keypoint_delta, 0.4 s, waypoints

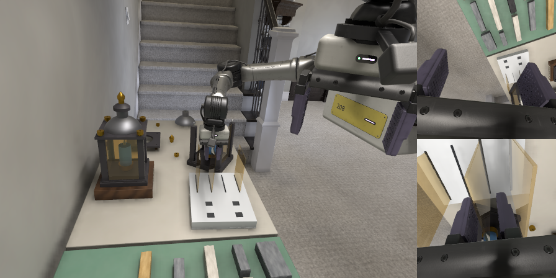R 43 454 827, 0 100 0, -100 0 -10, 28. L 170 120 301, 0 100 0, -91 0 42, 94. Base. Camera 603, 3 43 90, 100 -7 0

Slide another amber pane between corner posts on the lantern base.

R500506500474499496528499502 L500500500
